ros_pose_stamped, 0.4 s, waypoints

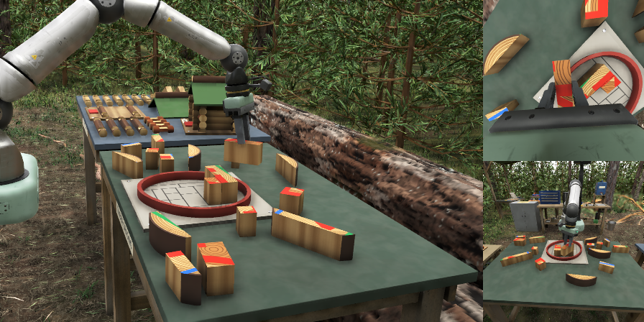R 689 15 160, 13 -11 -98, -66 -75 0, 32. Base. Camera 170 -1289 497, 35 89 -28, 93 -36 4
pose: {position: {x: 0.6892, y: 0.0151, z: 0.1604}, orientation: {x: 0.931, y: -0.353, z: 0.082, w: 0.030}}
gripper: {position: 0.0319}
base: {forward: 0.0000, left: 0.0000, turn_left: 0.000}

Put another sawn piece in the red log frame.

pose: {position: {x: 0.6139, y: 0.0145, z: 0.1603}, orientation: {x: 0.808, y: -0.583, z: 0.069, w: 0.051}}
gripper: {position: 0.0220}
